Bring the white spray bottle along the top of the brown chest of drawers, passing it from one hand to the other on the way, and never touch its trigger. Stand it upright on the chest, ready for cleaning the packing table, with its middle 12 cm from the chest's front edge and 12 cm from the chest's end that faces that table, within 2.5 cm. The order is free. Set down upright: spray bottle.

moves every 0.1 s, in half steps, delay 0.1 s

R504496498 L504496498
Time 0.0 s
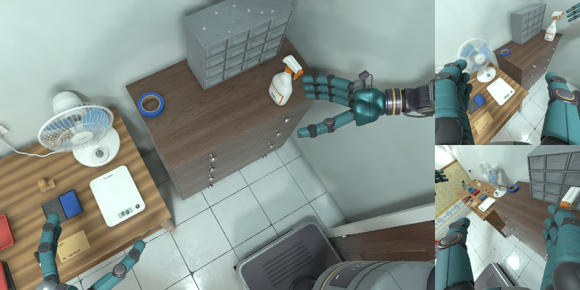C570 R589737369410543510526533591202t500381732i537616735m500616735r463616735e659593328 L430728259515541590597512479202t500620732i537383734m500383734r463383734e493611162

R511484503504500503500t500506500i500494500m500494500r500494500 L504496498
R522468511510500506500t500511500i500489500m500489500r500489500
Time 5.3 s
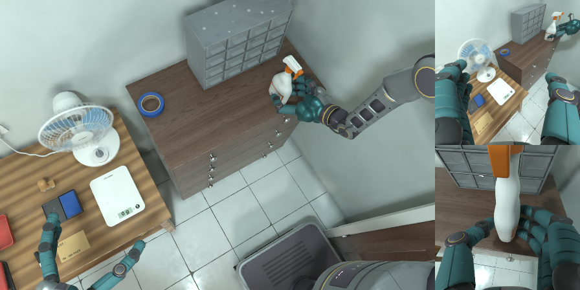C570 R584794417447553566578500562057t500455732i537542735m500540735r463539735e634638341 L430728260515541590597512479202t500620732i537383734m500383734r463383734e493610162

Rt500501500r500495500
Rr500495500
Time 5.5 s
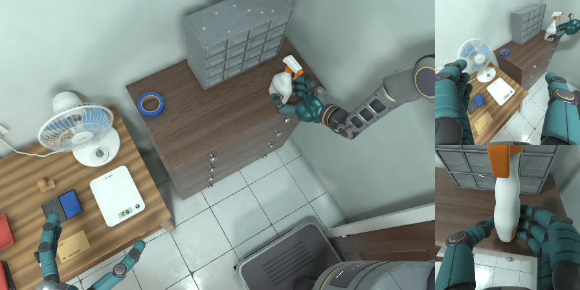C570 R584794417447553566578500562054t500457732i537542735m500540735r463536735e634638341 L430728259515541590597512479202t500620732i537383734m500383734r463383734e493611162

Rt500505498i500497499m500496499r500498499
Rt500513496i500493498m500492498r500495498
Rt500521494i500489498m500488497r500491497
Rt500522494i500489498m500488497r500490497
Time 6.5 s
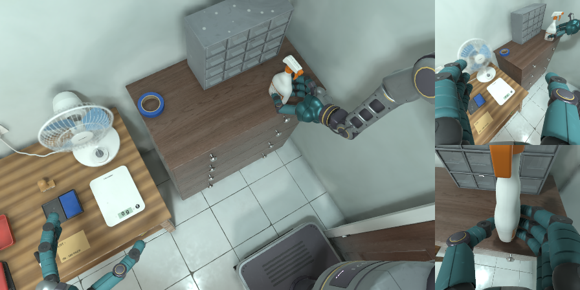C570 R585792416447553566578500562051t500459731i537541735m500539735r463535734e634635340 L431728262516542589597513477202t500618732i537385735m500385735r463385735e494609164

R458428470500484500500 L549486578485516510500t500490500i500511500m500511500r500511500
R447446467501474502500 L555482591483518511500t500492500i500511500m500511500r500511500
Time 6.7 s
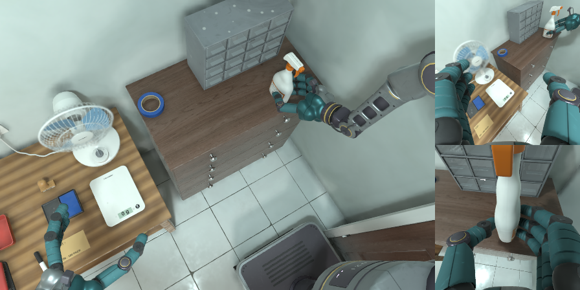C570 R583788415446553565577500563051t500460731i537541735m500539735r463535734e634631339 L434728267518545588596514474191t500611732i537392735m500392735r463392735e494607166

R447472471501466502500 L557484594481520512500t500494500i500511500m500511500r500511500
R453488479501462502500 L560482600481520512500t500494500i500511500m500511500r500511500
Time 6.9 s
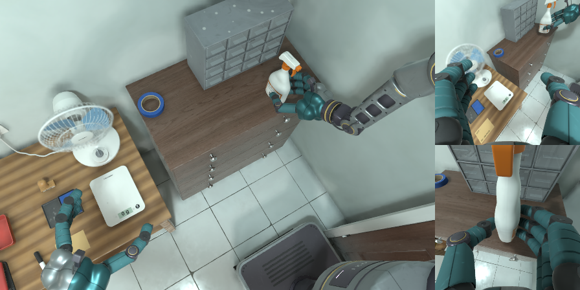C570 R576782411440554559570500571051t500460731i537541735m500539735r463535734e635626338 L441726278522551583593516465176t500605732i537401735m500401735r463401735e496602175

R456492480502462504500 L561480601483522511500t500493500i500511500m500511500r500511500
R455490478502460504500 L563480600483522511500t500492500i500511500m500511500r500511500
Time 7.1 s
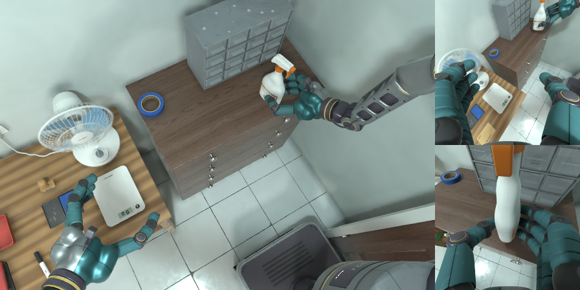C570 R571782408433554551560500580051t500460731i537541735m500539735r463535734e637627339 L447725288526557578589517458165t500601733i537408735m500408735r463408735e498599182

R454490476499460503500 L559482598486522512500t500491499i500511500m500511500r500511500
R455488478499460503500 L559482598486522512500t500491499i500511500m500511500r500511500
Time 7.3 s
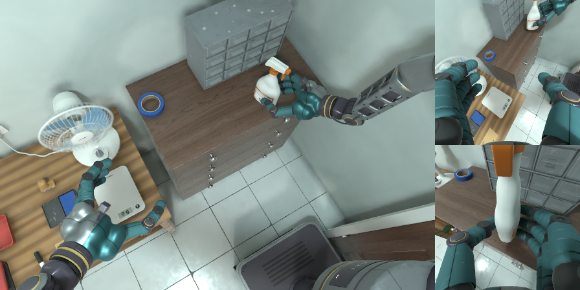C570 R567782406428554544552500585051t500460731i537541735m500539735r463535734e638628340 L451725295529561573586517452156t500598733i537413735m500413735r463413735e498597185

R455488478501462502500 L558484596485522510500t500491499i500512500m500512500r500512500
R455490478502462504500 L560484600485522510500t500491500i500512500m500512500r500512500
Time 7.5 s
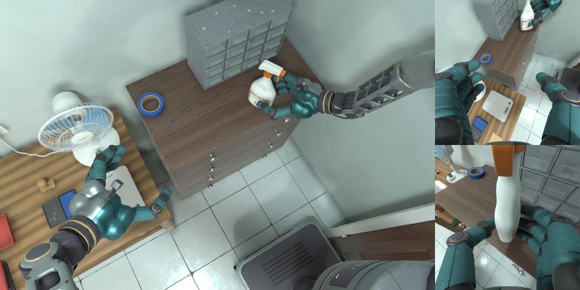C570 R561782403421554531536500593051t500460731i537541735m500539735r463535734e640630341 L458723307533567566580517442141t500591732i537422735m500422735r463422735e500595197

R453488479502462504500 L563484600487522509500t500490500i500512500m500512500r500512500
R456490480501462502500 L563484600487522509500t500489500i500512500m500512500r500512500
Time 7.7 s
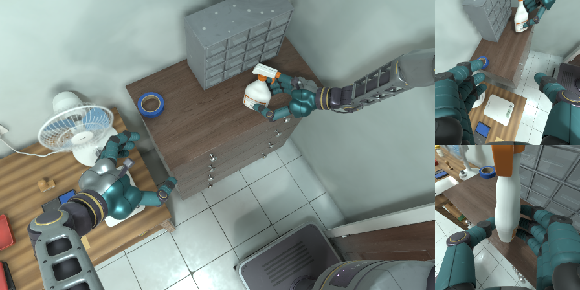C570 R557782401419554523527500596051t500460731i537541735m500539735r463535734e640631342 L463722315536570562576516437132t500588732i537427735m500427735r463427735e501595201

R453490479501462502500 L560482600487522509500t500489500i500512500m500512500r500512500
R452490477501462502500 L560484600486524507500t500489500i500512500m500512500r500512500
